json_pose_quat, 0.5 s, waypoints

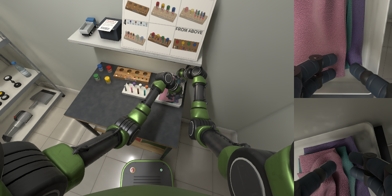R 752 -254 55, 44 -1 -90, -39 -90 -19, 17, tips 0 -18 146, 12 16 147, -12 17 147. L 575 -195 53, 12 -14 -98, -28 -95 10, 17, tips 0 18 145, 12 -16 146, -12 -16 147. Base. Head 0 57. Camera 105 -2 787, 54 0 -84, 0 -100 0
{"right": {"position": [0.752, -0.254, 0.055], "rotation": [0.047, -0.950, 0.214, -0.224], "gripper": 0.017, "thumb": [0.000, -0.018, 0.146], "index": [0.012, 0.016, 0.147], "middle": [-0.012, 0.017, 0.147]}, "left": {"position": [0.575, -0.195, 0.053], "rotation": [0.062, 0.986, -0.137, 0.072], "gripper": 0.017, "thumb": [0.000, 0.018, 0.145], "index": [0.012, -0.016, 0.146], "middle": [-0.012, -0.016, 0.147]}, "base": [0.000, 0.000, 0.000], "head": [-0.001, 1.000]}

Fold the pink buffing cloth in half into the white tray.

{"right": {"position": [0.748, -0.253, 0.064], "rotation": [0.114, -0.941, 0.218, -0.233], "index": [0.012, 0.017, 0.147]}, "left": {"position": [0.570, -0.194, 0.068], "rotation": [0.092, 0.983, -0.132, 0.085], "gripper": 0.018, "index": [0.012, -0.017, 0.147], "middle": [-0.012, -0.017, 0.147]}}
